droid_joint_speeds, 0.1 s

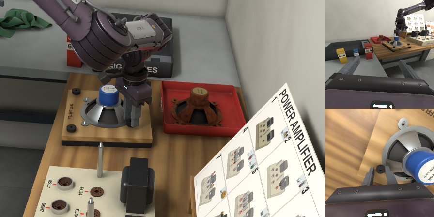R joints 28 46 -48 80 -71 -36 116, 435 -292 59, 0 0 -100, 24 97 0, 30. L joints 12 68 -62 66 8 73 -139, 407 350 163, 38 -91 -15, -93 -37 -9, 110. Torso joints 903. Base. Camera -424 -1095 840, 66 53 -53, 67 -73 10

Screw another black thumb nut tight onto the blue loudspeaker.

[0.13, 0.04, -0.12, 0.00, -0.09, 0.10, -0.63, 0.64, 0.00, 0.00, 0.00, 0.01, 0.00, -0.01, 0.00, 0.00, 0.000, 0.000, 0.000, 0.00]
